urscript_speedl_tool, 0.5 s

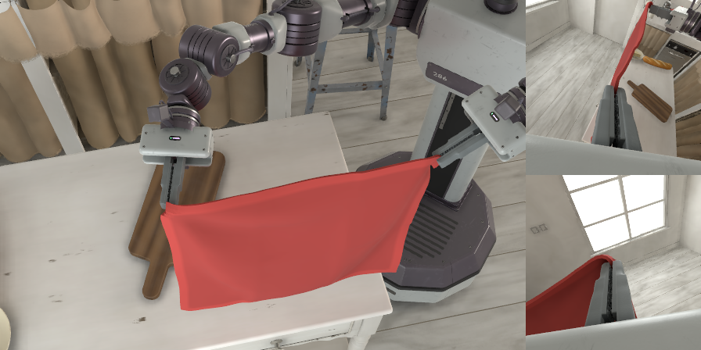R -154 856 465, -7 10 -99, -100 0 7, 2. L 261 856 549, -82 44 -37, -41 0 91, 2. Camera 2175, -1 85 52, 100 1 0

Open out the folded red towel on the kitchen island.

speedl(in_tool([0.000, 0.000, 0.000, 0.00, 0.00, 0.00]), a=5) # right
rq_move(255) # right
speedl(in_tool([0.000, 0.000, 0.000, 0.00, 0.00, 0.00]), a=5) # left
rq_move(255) # left
